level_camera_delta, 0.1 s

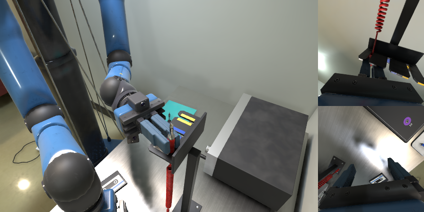R -139 521 158, 5 100 -4, -98 4 -20, 94. L 11 283 223, 58 -12 -81, 81 0 58, 11. Camera 653, -1 67 74, 100 2 0

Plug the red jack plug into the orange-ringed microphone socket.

R500500500 L500501500500500500489
